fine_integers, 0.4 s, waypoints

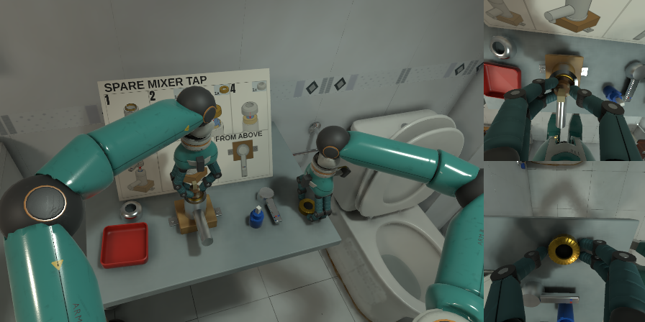R 506 -261 856, 0 0 -100, -100 -6 0, 48, tips 0 -35 145, 12 31 146, -12 30 146. L 559 28 959, 0 1 -100, 0 -100 -1, 14, tips 0 15 144, 12 -17 146, -12 -16 146. Camera 77 139 1583, 63 -28 -73, -32 -94 9
50630,-26149,85614,-22909,21495,-99,4810,0,-3509,14533,1151,3051,14591,-1152,2970,14582,55915,2792,95917,-31352,19,13,1422,0,1480,14367,1151,-1705,14565,-1151,-1600,14562

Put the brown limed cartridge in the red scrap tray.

50518,-26158,85670,-22856,21521,-55,6451,0,-3750,14530,1151,4251,14691,-1152,4270,14682,55895,2777,96118,-31413,224,10,27,0,-668,13334,1151,165,13828,-1151,155,13884
